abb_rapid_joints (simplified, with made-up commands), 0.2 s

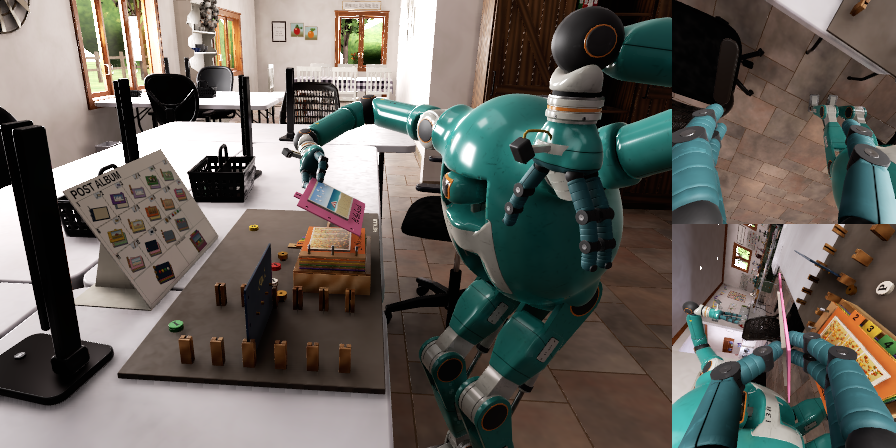R joints 27 96 -13 116 -8 47 -118, 431 -200 971, 15 96 -24, 35 -28 -89, 1, tips 0 -8 144, 12 10 146, -12 10 146. L joints 86 130 -42 120 -55 97 -66, 319 423 1053, 0 0 -100, 0 -100 0, 126, tips 0 75 145, 12 -74 147, -12 -74 147. Torso joints 391. Base. Camera 776 847 1275, -33 -88 -35, -94 35 1
T_ROB_R: MoveAbsJ [26.9,96.1,-12.6,115.7,-8.2,46.7,-118.1], v10, fine, tool0;
T_ROB_R: g_MoveTo 1.2;
T_ROB_R: Set_thumb [0.0,-8.4,144.4];
T_ROB_R: Set_index [11.5,9.9,146.4];
T_ROB_R: Set_middle [-11.5,10.0,146.0];
T_ROB_L: MoveAbsJ [85.6,129.6,-41.7,119.7,-55.2,96.5,-66.1], v10, fine, tool0;
T_ROB_L: g_MoveTo 126.1;
T_ROB_L: Set_thumb [0.0,75.1,145.4];
T_ROB_L: Set_index [11.5,-74.0,146.6];
T_ROB_L: Set_middle [-11.5,-74.0,146.6];
Set_torso [391.4];
Set_base [0.0,0.0,0.0];

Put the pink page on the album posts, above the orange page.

T_ROB_R: MoveAbsJ [29.8,94.3,-18.1,111.1,-7.4,53.0,-109.6], v150, fine, tool0;
T_ROB_R: g_MoveTo 0.0;
T_ROB_R: Set_thumb [0.0,20.7,125.4];
T_ROB_R: Set_index [11.5,-17.1,131.4];
T_ROB_R: Set_middle [-11.5,-15.2,132.9];
T_ROB_L: MoveAbsJ [85.6,129.6,-41.7,119.8,-55.3,96.5,-66.1], v10, fine, tool0;
Set_base [-0.2,-0.2,0.0];
